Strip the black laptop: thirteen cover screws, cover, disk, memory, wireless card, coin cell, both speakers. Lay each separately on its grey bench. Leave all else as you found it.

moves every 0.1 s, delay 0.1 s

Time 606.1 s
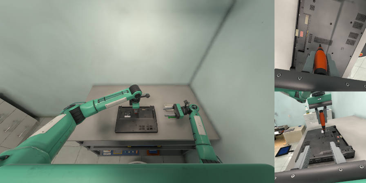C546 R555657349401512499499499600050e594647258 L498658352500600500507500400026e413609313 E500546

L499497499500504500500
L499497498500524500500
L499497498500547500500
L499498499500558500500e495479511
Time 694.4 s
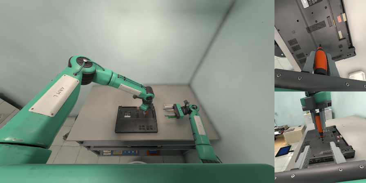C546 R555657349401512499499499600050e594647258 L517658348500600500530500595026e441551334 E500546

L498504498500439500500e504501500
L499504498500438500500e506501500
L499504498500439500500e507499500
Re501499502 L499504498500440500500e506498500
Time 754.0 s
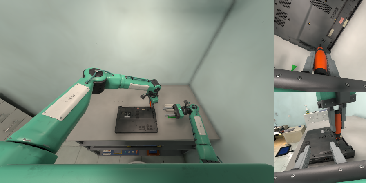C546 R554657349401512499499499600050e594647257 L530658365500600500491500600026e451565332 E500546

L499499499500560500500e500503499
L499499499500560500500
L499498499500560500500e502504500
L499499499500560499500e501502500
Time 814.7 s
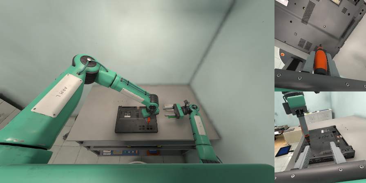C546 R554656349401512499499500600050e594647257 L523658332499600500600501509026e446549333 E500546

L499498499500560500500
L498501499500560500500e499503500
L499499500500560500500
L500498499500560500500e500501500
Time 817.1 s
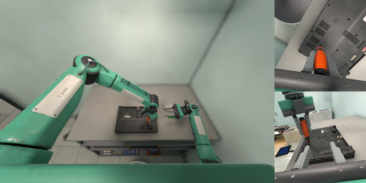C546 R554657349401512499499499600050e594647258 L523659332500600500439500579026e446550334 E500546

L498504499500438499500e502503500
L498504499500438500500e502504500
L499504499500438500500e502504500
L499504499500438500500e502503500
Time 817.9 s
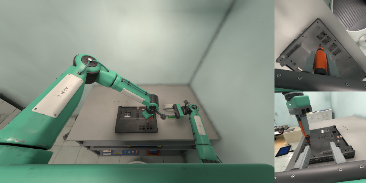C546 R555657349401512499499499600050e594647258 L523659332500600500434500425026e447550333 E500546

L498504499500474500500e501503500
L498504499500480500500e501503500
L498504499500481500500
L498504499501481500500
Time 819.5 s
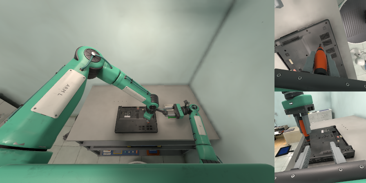C546 R554657349401512499499500600050e594647257 L523658332500600499430500428026e451543332 E500546

L499499498500560500500
L500499498500560500500e498507501
L499499499500559500500
L499499500500559500500e496506501
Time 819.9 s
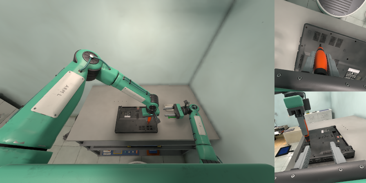C546 R554657349401512499499499600050e594647257 L523658332500600499400500509026e449546333 E500546

L499499499500560500500e497506501
L499499499500560499500e499503500
Re500501502 L499499499500561500500
L499499499501560500500
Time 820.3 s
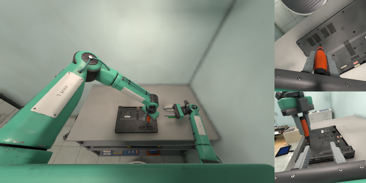C546 R554656349401512499499500600050e594647257 L523658332500600499445501583026e448546333 E500546

L500498499501560500500
L498501498500560500500e495508501
L498499499500560500500e498503500
Re500500502 L499499500500560500500
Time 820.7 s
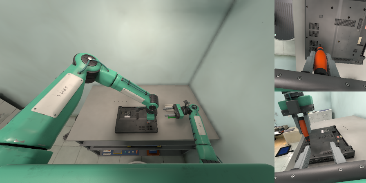C546 R554656349401512499499500600050e594647257 L522658332500600500530500595026e447548333 E500546

L500499499500561500500
L500498499500560500500e498503500
Re500500502 L499499499500560500500
L499499499500560500500
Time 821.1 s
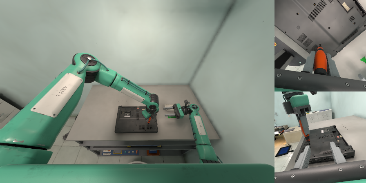C546 R554656349401512499499500600050e594647257 L523657332499600499593501536026e447548333 E500546

L499499499500561499500
L498501499500560500500e499504500
Re499499502 L499499500500560500500
L500498499500560500500
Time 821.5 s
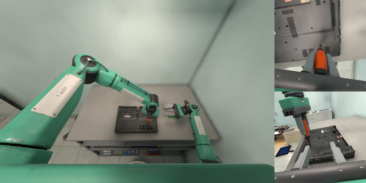C546 R554656349401512499499500600050e594647257 L523658332499600500586500449026e447549333 E500546

L499498499500560499500
L498501498500556499500e499503500
Re500500502 L499503499500536500500
L500504499500509500500
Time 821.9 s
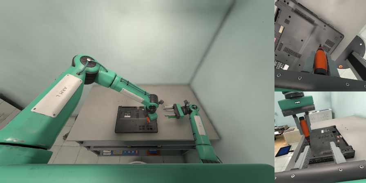C546 R554656349401512499499500600050e594647257 L523658332500600500529500404026e447550333 E500546

L499504499500477500500
L499504499500453500500
L498504499500441500500
L498504499500439500500e500502500
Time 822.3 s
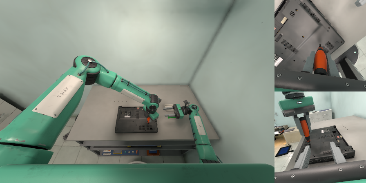C546 R554657349401512499499499600050e594647258 L523659332499600499575500433026e446552334 E500546

L498504499500439500500e501502500
L499504499500439500500e501503500
L499504498501438500500e501504500
L499504498500437500500e501503500
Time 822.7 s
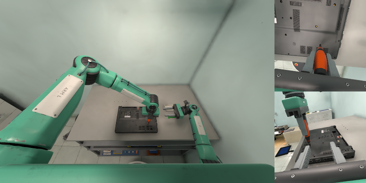C546 R555657349401512499499499600050e594647258 L523659332499600500599501516026e446551334 E500546

L499504499500438500500e501503500
L499504499500438500500e500502500
L499504499500438499500e501502500
L499504499500439499500e501502500
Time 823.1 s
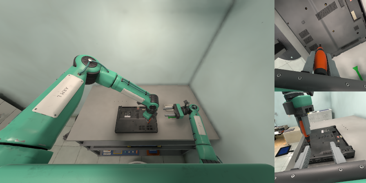C546 R555657349401512499499499600050e594647258 L523659332500600499549501587026e447550333 E500546

L499504498500438500500e502502500
L499504498501439500500e501503500
L499504499501438500500e501503500
L499504499500438499500e501502500
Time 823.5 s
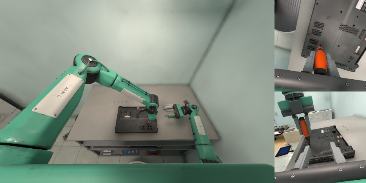C546 R554657349401512499499499600050e594647258 L523659332499600500462500593026e447549333 E500546

L499504499500438499500e501501500
L499504499500438500500e502502500
L499504499500439500500e502502500
L499504499500439500500e502502500
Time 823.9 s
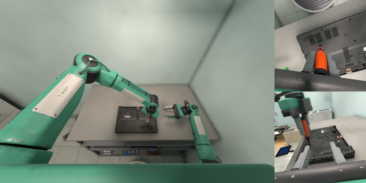C546 R555657349401512499499499600050e594647258 L523660332500600499404500529026e448549333 E500546

L499504499501438500500e505499499
L499504499501438500500e505499499
L499504499501438500500e501502500
L499504500500440499500e503501500
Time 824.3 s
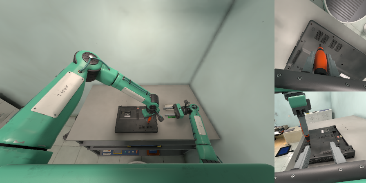C546 R555656349401512499499500600050e594647258 L523658332499600500418499443026e449547333 E500546

L498504500500450499500
L498504499501461500500
L499504499501466500500e507497499
L499503499500471500500e527475493
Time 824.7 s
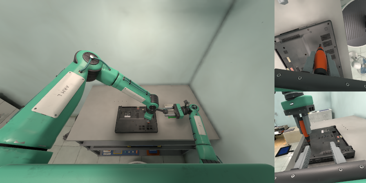C546 R555657349401512499499499600050e594647258 L523659332500600500466500406026e451545333 E500546

L499500499500482500500e527472492
L499498499
L498497499
hold
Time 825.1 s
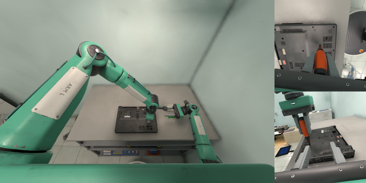C546 R554657349401512499499500600050e594647257 L522659332499600499481499402026e456537330 E500546

hold
hold
L500499499500525500500e487517505
L500499499500550500500
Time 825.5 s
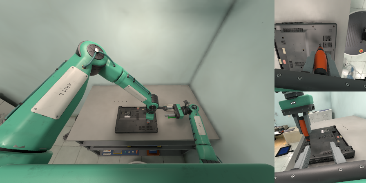C546 R554657349401512499499499600050e594647257 L522658332499600500467499405026e454539331 E500546

L498500499500559500500e479525506
L499499499500559499500
L499499499500559499500
L500499499500559500500e496507501
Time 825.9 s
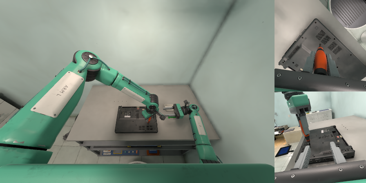C546 R554657349401512499499500600050e594647257 L523658332500600500406500465026e448547333 E500546

L500500498500560500500e501503500
L499500498500560500500
L498499499500560500500e497505501
Re500497503 L498499499500560500500
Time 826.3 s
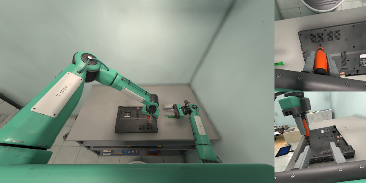C546 R554657349401512499499500600050e594647257 L522659332500600499414500551026e447548333 E500546

L499499499501560500500e500503500
L500499499501560500500
L500497500500561500500e500501500
L499499499500560500500
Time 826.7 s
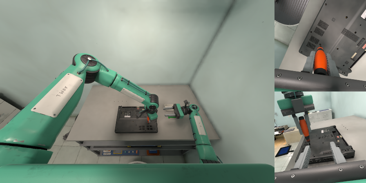C546 R554656349401512499499500600050e594647257 L523658332500600499487500599026e447549333 E500546

L499499499500559500500e499503500
Re499498502 L499499499500560500500
L499499499500560500500
L499499499500560500500e499504500
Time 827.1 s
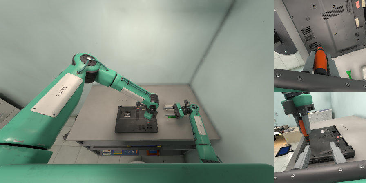C546 R554657349401512499499499600050e594647257 L523658332500600500569501572026e446550333 E500546

Re500500502 L498501499500560500500
L499499499500560500500
L499498500500560499500
L499501498500560499500e499504500
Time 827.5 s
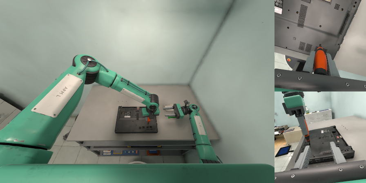C546 R554657349401512499499499600050e594647257 L523658332499600499600501492026e445551333 E500546

Re500500502 L499498499500561500500
L500498499500561500500
L500499499500559500500
L499501499500555499500e499504500
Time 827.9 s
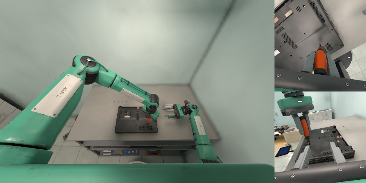C546 R554657349401512499499499600050e594647257 L523658332499600500556500417026e445551333 E500546

Re499499502 L499502499500536499500
L499504499500509500500
L499504499500477500500
L499504499500453500500
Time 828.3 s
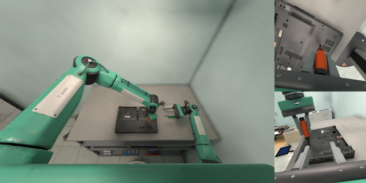C546 R554657349401512499499499600050e594647258 L523659332500600500541500409026e446551334 E500546

L498504499500442500500
L498504499500439500500e501504500
L498504499500438500500e501503500
L499504498500439500500e501504500
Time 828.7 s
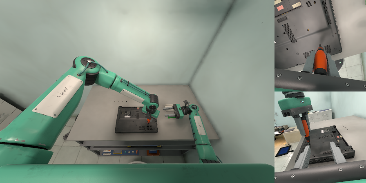C546 R555657349401512499499499600050e594647258 L523659332500600499596500473026e446552334 E500546

L499504498500439500500e501504500
L499504498500438500500e501503500
L499504499500438500500e500503500
L499504499500438500500e500503500
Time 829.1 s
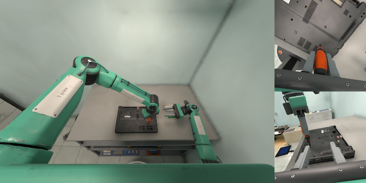C546 R555657349401512499499499600050e594647258 L523659332499600500582501558026e446551334 E500546

L499504499500439499500e501503500
L499504498500438499500e502503500
L499504498500438499500e502503500
L499504499500438499500e501503500
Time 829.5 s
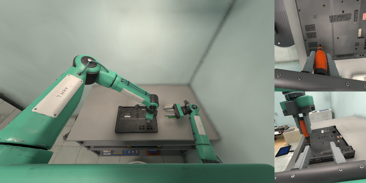C546 R555657349401512499499499600050e594647258 L523659332499600500506500600026e447550333 E500546

L499504499500438499500e501503500
L499504499500438499500
L499504499500438499500
L500504499500438500500e502503500
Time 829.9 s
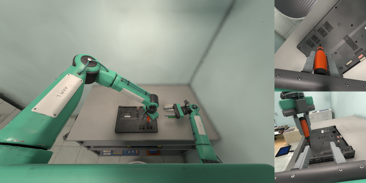C546 R555656349401512499499499600050e594647258 L523658332500600499426500567026e446550334 E500546

L500504499500438500500e503502500
L499504499501439499500e502502500
L499504499501438499500e500502500
L499504499501438499500e501503500
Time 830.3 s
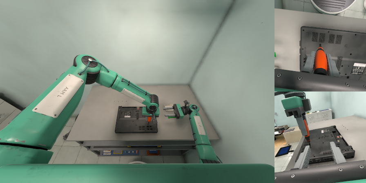C546 R555657349401512499499499600050e594647258 L523659332500600500401500484026e447550334 E500546

L499504499500439500500e502504500
L499504499500442500500e502503500
L498504499500456500500e501502500
L498504499501472500500e501502500
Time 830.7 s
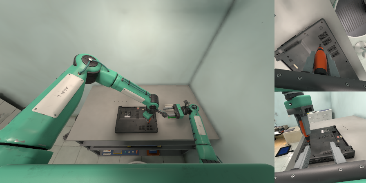C546 R554657349401512499499499600050e594647258 L523659332500600499442499418026e447549333 E500546

L498504499501480500500e502503500
L498504499500482500500e502504500
L498504499500482500500e502502500
L500505497500482500500e517485497
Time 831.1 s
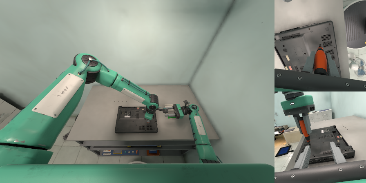C546 R554657349401512499499500600050e594647258 L523659332500600499467499406026e447549333 E500546

L499504498500484500500e542458489
L499502499500490500500e533467490
L499500499
Le496506502
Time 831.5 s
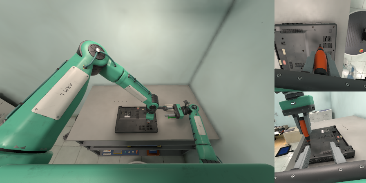C546 R554657349401512499499500600050e594647258 L522659332499600500481499402026e458536330 E500546

L498498499
L498494499
L499491499
L500489499
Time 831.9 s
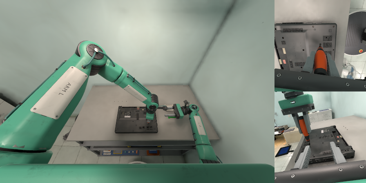C546 R554657349401512499499500600050e594647257 L523657332500600499481499402026e456536330 E500546

L500490499
L499491499
L498493499
L499496498
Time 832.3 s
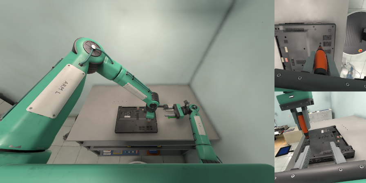C546 R554657349401512499499500600050e594647257 L523654332500600499481499402026e455534330 E500546

hold
L499499499
hold
hold
L499499499
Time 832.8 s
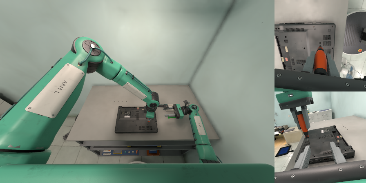C546 R554657349401512499499499600050e594647257 L523653332500600499481499402026e455534330 E500546

L499499499
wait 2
L499505499
L499510499
L499511499
L499509499501500500500
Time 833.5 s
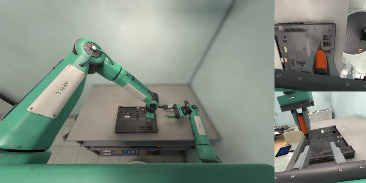C546 R554657349401512499499500600050e594647257 L522656332500600499481499402026e456537330 E500546

L499506499
L499503499
L499501499
L499499499
